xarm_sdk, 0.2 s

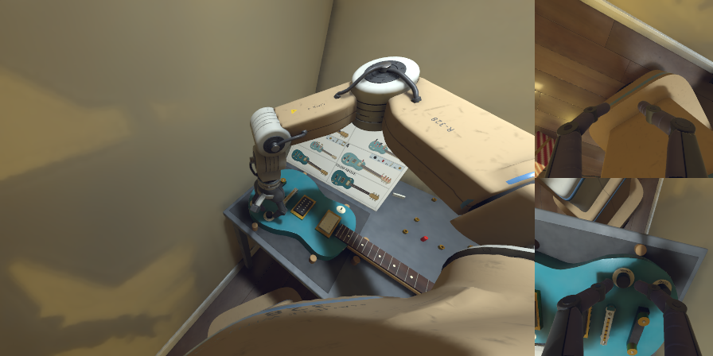R 377 -136 834, -1 -1 -100, 77 64 -1, 30, tips 0 -23 146, 0 23 146. L 50 331 430, 0 0 -100, 84 -54 0, 40, tips 0 28 146, 0 -28 147. Base. Head -20 49. Camera 95 -26 1344, 62 -23 -75, -34 -94 0
right.set_servo_cartesian([377.4, -135.6, 833.7, -179.4, 0.0, 129.7])
right.set_gripper_position(199)
right.move_thumb(0.0, -23.4, 146.4)
right.move_index(0.0, 22.8, 146.4)
left.set_servo_cartesian([50.3, 331.2, 430.1, 179.9, 0.1, 57.2])
left.set_gripper_position(268)
left.move_thumb(0.0, 28.4, 146.0)
left.move_index(0.0, -27.9, 146.5)
base.move(0.0, 0.0, 0.0)
head.move(-20.1, 48.6)

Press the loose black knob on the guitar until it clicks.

right.set_servo_cartesian([377.2, -135.5, 822.1, -179.4, 0.0, 129.7])
right.set_gripper_position(202)
right.move_thumb(0.0, -23.0, 146.3)
right.move_index(0.0, 23.2, 146.4)
left.set_servo_cartesian([50.3, 331.1, 430.0, 179.8, 0.1, 57.2])
left.set_gripper_position(269)
left.move_index(0.0, -28.3, 146.3)
